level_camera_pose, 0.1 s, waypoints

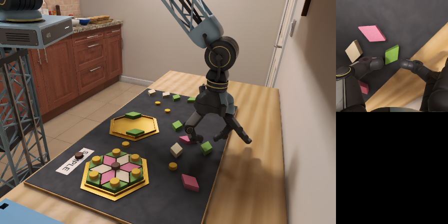R 151 426 646, -1 100 0, 98 1 22, 34, tips 0 -30 158, 30 125 157, 0 27 160, -30 122 159. Camera 478, 2 46 89, 100 -5 0
R538607411499600500598501522034t500500500i500500500m500500500r500500500

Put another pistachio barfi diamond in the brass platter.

R538611412499600500598501521033r500503497
